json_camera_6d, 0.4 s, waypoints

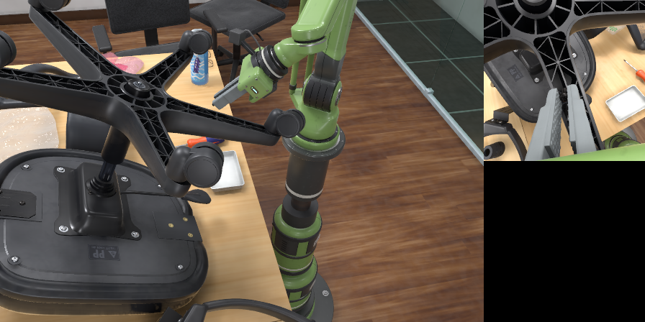R -55 -118 907, -74 44 50, 10 -67 74, 11. Camera 957, 3 -72 -70
{"arm": {"position": [-0.055, -0.118, 0.907], "rotation": [-0.660, -0.599, -0.454, 0.103, -0.670, 0.735], "gripper": 0.011}}

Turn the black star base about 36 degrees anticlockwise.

{"arm": {"position": [-0.076, -0.052, 0.897], "rotation": [-0.655, -0.602, -0.456, 0.145, -0.693, 0.706], "gripper": 0.000}}
